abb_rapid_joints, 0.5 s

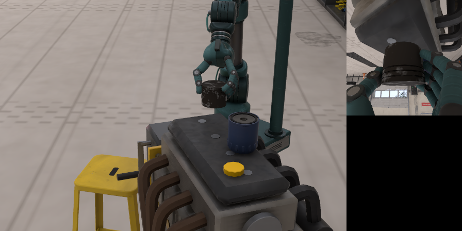R joints -36 10 89 0 41 -90, 536 369 1224, 52 37 -76, -58 81 0, 67, tips 0 -46 144, 35 34 146, 12 40 147, -12 39 147, -35 30 146. Camera 1616 1356 1803, -62 -67 -41, -73 68 0
MoveAbsJ [-35.6,9.6,89.1,0.1,41.2,-90.0], vmax, fine, tool0;
g_MoveTo 66.7;
Set_thumb [0.0,-45.5,144.3];
Set_index [34.5,34.0,146.3];
Set_middle [11.5,40.1,146.9];
Set_ring [-11.5,38.8,146.9];
Set_little [-34.5,30.4,146.0];

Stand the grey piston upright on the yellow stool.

MoveAbsJ [-25.4,0.1,103.8,0.2,36.2,-90.1], vmax, fine, tool0;
g_MoveTo 51.7;
Set_thumb [0.0,-32.5,143.3];
Set_index [34.5,30.4,146.4];
Set_middle [11.5,30.2,145.9];
Set_ring [-11.5,29.9,145.9];
Set_little [-34.5,30.0,145.8];
